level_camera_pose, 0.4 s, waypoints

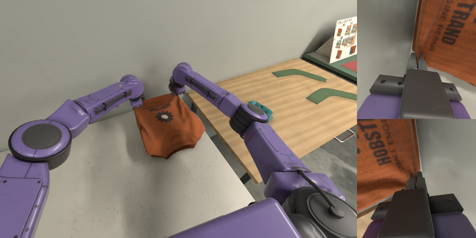R -23 535 649, -20 89 41, -39 -46 80, 8. L -228 534 550, -20 89 41, 38 46 -80, 8. Base. Head -17 50. Camera 649, 0 76 65, 100 0 0
R494634412480589541461454580008 L443634387480589541538546420008 B500500500 E500500

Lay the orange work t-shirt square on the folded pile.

R493637415480589541461454580008 L442637390480589541539546420007
